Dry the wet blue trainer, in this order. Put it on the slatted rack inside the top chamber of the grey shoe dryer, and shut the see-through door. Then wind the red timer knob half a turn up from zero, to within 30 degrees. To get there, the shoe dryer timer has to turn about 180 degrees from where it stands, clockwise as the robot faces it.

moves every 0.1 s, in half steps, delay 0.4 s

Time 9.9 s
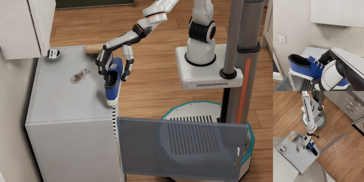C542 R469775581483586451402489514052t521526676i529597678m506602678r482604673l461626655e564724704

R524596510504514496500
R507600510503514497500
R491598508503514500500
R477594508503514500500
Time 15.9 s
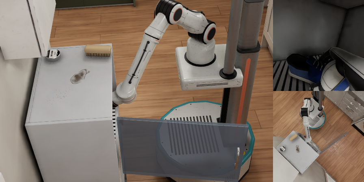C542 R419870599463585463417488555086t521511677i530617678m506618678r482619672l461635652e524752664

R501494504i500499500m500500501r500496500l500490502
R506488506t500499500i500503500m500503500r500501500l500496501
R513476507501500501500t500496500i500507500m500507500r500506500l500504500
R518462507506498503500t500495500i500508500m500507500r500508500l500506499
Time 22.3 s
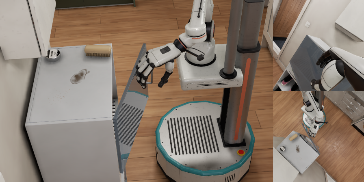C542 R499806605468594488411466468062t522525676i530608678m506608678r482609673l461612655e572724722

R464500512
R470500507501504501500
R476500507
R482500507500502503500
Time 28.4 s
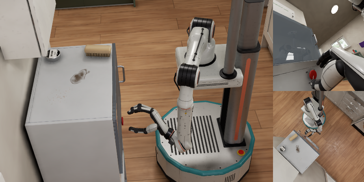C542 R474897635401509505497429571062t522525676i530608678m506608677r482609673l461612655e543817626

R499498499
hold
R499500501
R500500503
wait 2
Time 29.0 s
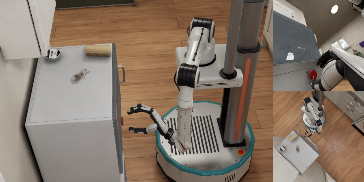C542 R474897635401510505497429571062t522525676i530608678m506608677r482609673l461612655e543816626

R494500503
R487502504t500503500i500498500m500498500r500497500l500498500
R477504505499498501500i500499500m500500501l500497500
R469504505t500508499i500496500m500499500r500496500l500496500
R467504507t500503500m500497500l500497500
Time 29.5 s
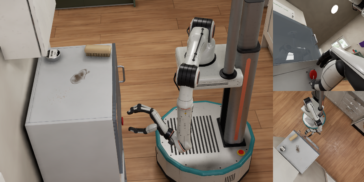C542 R473897635401510505497429571062t522525676i530608678m506608677r482609673l461612655e543817626

R473502504t500505500i500497500m500498500
R480502503t500499501
R487500501t500502500i500498500m500499500
Rt499498500i500499500
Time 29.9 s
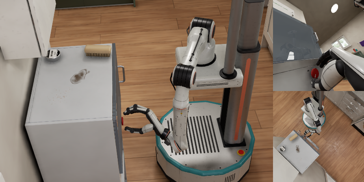C542 R467899636400509504497430571054t522531676i530605678m506606678r482605673l461608655e538818628

hold
Ri500501500
Rt500502500i500498500m500497500r500497500l500498500
Rt500505500i500496500m500495500r500495500l500496500
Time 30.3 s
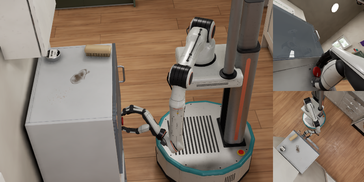C542 R463899636400509504497430571051t522531676i530603678m506604678r482605673l461608655e535819629

Rr500495500l500496500
Rt500504500i500496500m500495500r500495500l500495500
Rt500503500i500496500m500495500r500495500l500495500
Rt500503500i500496500m500495500r500495500l500495500
Rt500504500i500496500m500495500r500495500l500495500
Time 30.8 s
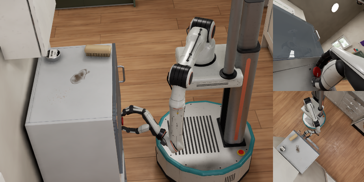C542 R463899636400509504496430571045t521534676i530600678m506600678r482600673l461604655e535819629

Rt500499500i500501500m500495500r500495500l500495500
Rt500503499i500498499m500499499l500495500
Rt501511498i500495499m500499499
Rt501514497i500492499m500498499
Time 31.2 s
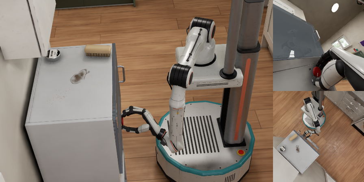C542 R463899636400509504497430571039t521536677i530596678m506595678r482594673l461598655e535819629

Ri500493499m500497499
Rt501513497i500492498m500495499r500499500l500499500
Rt501513497
Rt501514497i499492498
Ri499492498r500499500
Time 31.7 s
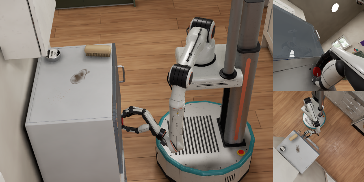C542 R463899636400509504496430571036t521538676i530596678m506594678r482590672l461593655e535819629

hold
Rt501515496i500491498
R500498503489500500500
R500498503473500501500t501516496m500495498
R500498506453498501500
R500496506435498499500t502517496i499490498
R500496506426498499500t503519496
R500498506426498499500
R500498506426500499500
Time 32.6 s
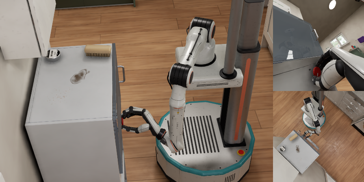C542 R463899636400509502497441580036t521538676i530595678m505593678r482589672l461593655e536815629

R500498506426502499500
R500498506428502497500
R500498506427502496500
R500498506425502497500
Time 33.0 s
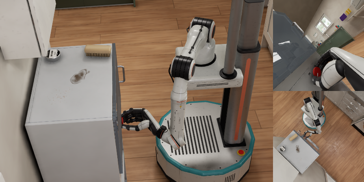C542 R463899636400507495494492599035t520537676i530595678m505593677r482589672l461593655e538800629

R500498506425502497500
R500500506428504497500
R500500506431504497500
R500498506446502496500
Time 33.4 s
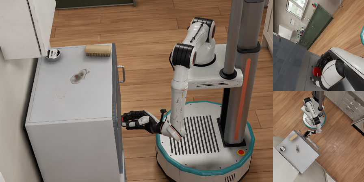C542 R463899636400502492494547588035t520538676i530595678m505593677r482589672l461593655e538784633

R500498506466502497500t504514497i499493498m501497499
R500498506483502497500t501505499i500497499m500499500
R500498506496500499500t500499500i500501500m500501500r500501500l500501500
Rt500499500r500502500l500502500
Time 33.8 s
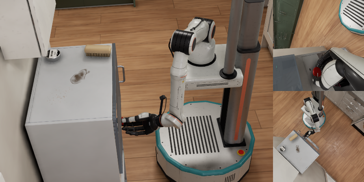C542 R463899636400499494496586552035t520538677i530595678m505593677r482589672l461593655e537772639

Rt501499500i500502500m500502500r500503500l500503500
Rt501498500i500503500m500503500r500503500l500503500
Rt501495500i500506500m500506500r500507500l500507500
Rt502494500i500506500m500507500r500511500l500511500
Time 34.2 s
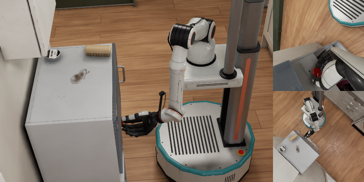C542 R464899636400500495498591541038t519535677i530596678m505594678r482590672l461593655e537770640

Rt502496500i500504500
Rt501499500r500506500
R500500500503500500500
R499498501516498499500t500501500m501500500
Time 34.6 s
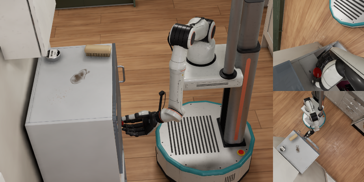C542 R463899637400500495498591542047t520532677i530600678m505599678r482595672l461599655e537770640

R499498501534498501500
R499496501562498501500
R499496501588496501500
R500496500599496502500
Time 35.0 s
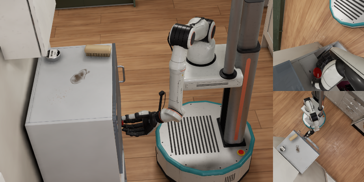C542 R463899637400500495498590544052t521529677i530603678m505603678r482603673l461606655e537771639

R501498499599498502500
R500498497599500502500
R501498496599500502500
R501500496600500503500
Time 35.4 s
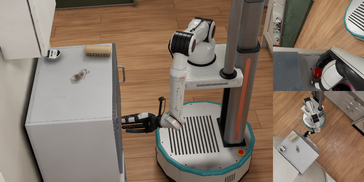C542 R463899637400504492496555583052t521530677i530603678m506603678r482604673l461606655e538784633

R500500494595500503500
R499502496573500504500
R500502497547500505500t500503500i500497500m500498500r500497500l500498500
R500502500521500505500t500506500i500494500m500496500r500495500l500496500
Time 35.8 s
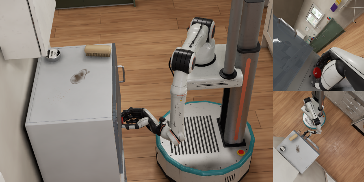C542 R463898636401511497495482598052t521530677i530603678m506603678r482604673l461606655e537805629

R499500501506498503500m500496500
Rt500505500i500494500m500496500r500495500l500496500
Rt500499500i500494500m500496500r500495500l500496500
Rt500499500i500494500m500496501r500495500l500495500
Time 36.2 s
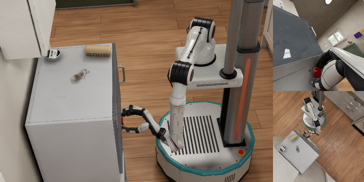C542 R463899636401511503496438578049t521531677i530601678m506602678r482602673l461605655e536816629

Ri500499500m500496501r500495500l500495500
Rm500495500r500495500l500495500
R500498500500500500500m500494499r500495500l500495500
Rt501505499i500496499m500498499r500496500l500494500
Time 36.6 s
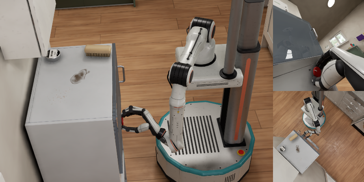C542 R463899636401510502496437578040t521534677i530595679m506596678r482595673l461600655e535816629

Rt501512497i500492498m500497498
Rt502518496i499489497m500495498
Rt502519496i499488497m500494498
hold
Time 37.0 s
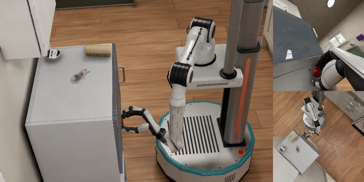C542 R463899636400510503496437578039t521534677i530595679m506593679r482589673l461594655e535816629

Rr500499500
hold
hold
R501498501487500501500
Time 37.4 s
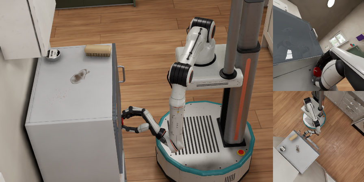C542 R463899636400510503496437578036t521536676i530594678m506593678r482588673l461590655e535816629

R500498503470500501500
R501498504449498499500
R501498504431498500500
R501498504422500500500
R501498504421500499500
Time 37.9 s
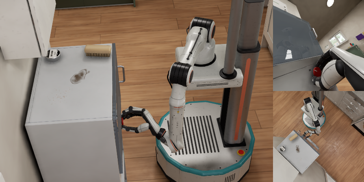C542 R463899636400509502496443582036t520537676i530593678m506593678r482587672l461590655e536814629

R501498504421500499500
R501498504422502497500
R500498503422502497500
R501498501422502497500
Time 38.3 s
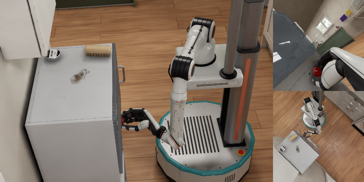C542 R463899636400507495495492600035t520537676i530593678m506593678r482587672l461590655e537800629

R501498501422504497500
R501498501427504496500
R501498501443502496500
R503498503463500497500
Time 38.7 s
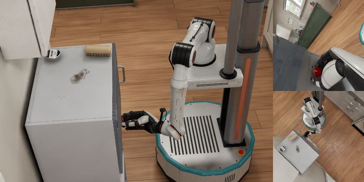C542 R463899636400502492494551586035t520537676i530594678m506593678r482587672l461590655e538783633

R503498503483500497500
hold
hold
Rt503513497i499490497m500495498
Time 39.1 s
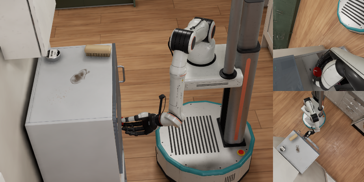C542 R463899636400499494496585552035t520537676i530594678m506593678r482587672l461590655e537772639

Rt501504499i500497499m500498499
Rt500499500i500501500m500501500r500501500l500501500
Rt500499500i500501500m500501500r500502500l500502500
Rt500498500i500502500m500502500r500503500l500503500
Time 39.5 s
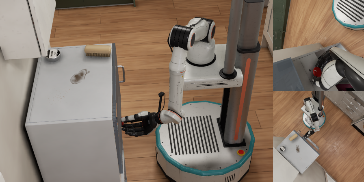C542 R463899636400500494497588548035t520537676i530594678m506593678r482587672l461590655e537771639

Rt500498500i500502500m500502500r500503500l500503500
Rt500495500i500506500m500507500r500507500l500507500
Rt501493500i500508500m500509500r500513500l500514500
Rt501495500r500513500l500513500
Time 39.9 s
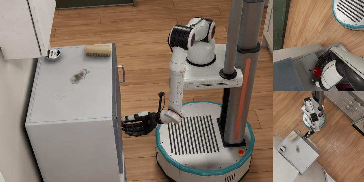C542 R463899636400500494497588548039t520535676i530596679m505595678r482588672l461591655e537771639

Rt501498500i500502499r500509500
Rt501500500m500500499
hold
Rt501498500i500502500m500502500r500503500l499503500
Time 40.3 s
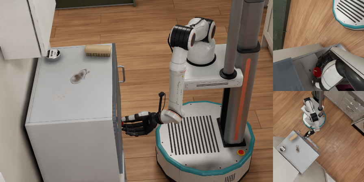C542 R463899636400500494497587548052t520530676i530603679m505603678r482599673l461603655e537771639

R507498502i500503500
R516498502t500497500i500503500m500503500r500503500l500503500
R528498503t500496500i500504500m501503500r500503500l500503500
R540498503
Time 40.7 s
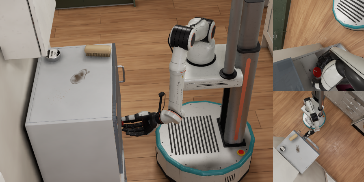C542 R463899636400500494497587548054t521529676i530604678m505604677r482605673l462607655e537771639

R551498504t500495500i500504500m500504500r500504500l500504500
R557498504t500497500l500502500
R557498504t500495500i500505500m500505500r500505500l500505500
R557498504t500498500i500502500m500502500r500502500l500502500
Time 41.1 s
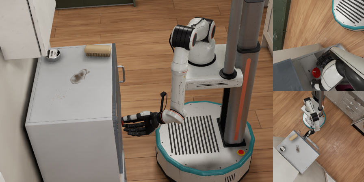C542 R468899637400500494498587548062t521525676i530608678m506608678r482609673l461612655e541771638

R544500505t500495500i500505500m500505500r500505500l500505500
R528500503
R511500503
hold
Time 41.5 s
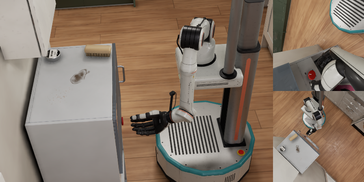C542 R480899637400501494498587549071t521520676i530613678m506613678r482613673l461616655e550770635

hold
hold
hold
hold
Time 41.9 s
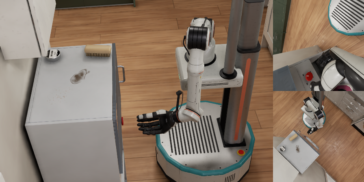C542 R485899638400500494497587549078t521517676i530616678m506616678r482617673l461620655e553770635

R501498501
hold
hold
hold
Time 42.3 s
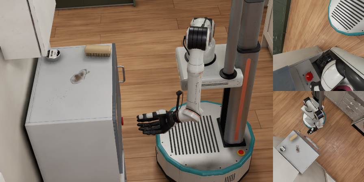C542 R485899638400500494497587549079t521517676i530616678m506616678r482617673l461620655e553770635

hold
hold
hold
hold
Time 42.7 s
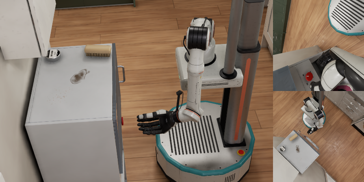C542 R486899638400500494497587548079t521517676i530616678m506616678r482617673l461620655e553770635

hold
hold
hold
hold
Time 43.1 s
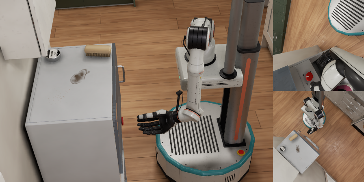C542 R486899638400500494497587548079t521517676i530616678m506616678r482617673l461620655e553770635

hold
hold
hold
hold
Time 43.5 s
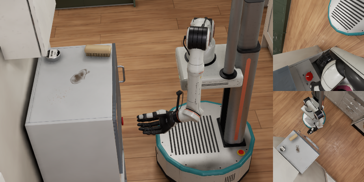C542 R486899638400500494497587548079t521517676i530616678m506616678r482617673l461620655e553770635

hold
hold
hold
hold
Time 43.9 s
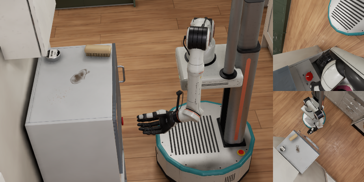C542 R486899638400500494497587548079t521517676i530616678m506616678r482617673l461620655e553770635

done
